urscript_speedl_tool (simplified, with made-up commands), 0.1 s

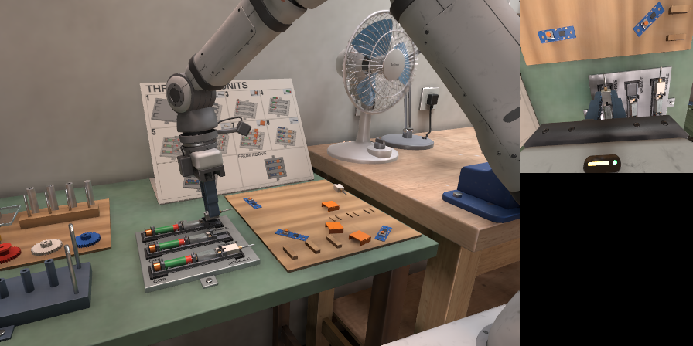R -95 286 607, 13 99 -6, 39 -10 -91, 17. Camera 1172, 0 33 94, 100 0 0

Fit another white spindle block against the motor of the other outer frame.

speedl(in_tool([-0.002, 0.003, 0.025, 0.32, 0.00, 0.03]), a=5)
rq_move(255)
